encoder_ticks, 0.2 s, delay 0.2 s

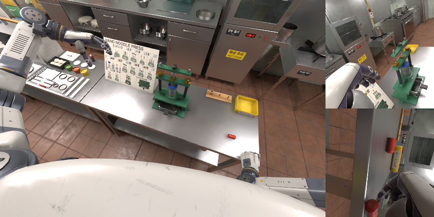R joints 42 63 -124 109 -30 -89 81, 308 -450 795, 19 -80 -57, 97 24 0, 26, tips 15 19 124, 15 75 126, 6 44 74, -10 41 66, -21 39 60. L joints 54 58 -33 67 116 -88 -44, 567 375 1143, -15 -42 -90, -59 76 -26, 90, tips 15 6 124, 20 -99 125, 4 -99 125, -12 -99 121, -28 -99 105. Torso joints 808. Base. Head 9 58. Camera 118 11 1505, 52 8 -85, 16 -99 0
2522,2768,639,3292,1708,1031,2970,26,15,19,124,15,75,126,6,44,74,-10,41,66,-21,39,60,2668,2705,1672,2811,3372,1049,1544,90,15,6,124,20,-99,125,4,-99,125,-12,-99,121,-28,-99,105,808,0,0,2048,2150,2707

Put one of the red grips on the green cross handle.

2511,2755,645,3272,1712,1036,2982,26,15,19,124,15,75,126,6,44,74,-10,41,65,-21,39,59,2668,2705,1672,2811,3372,1050,1543,90,15,6,124,21,-100,125,4,-99,125,-12,-99,121,-28,-99,105,808,0,0,2048,2149,2707
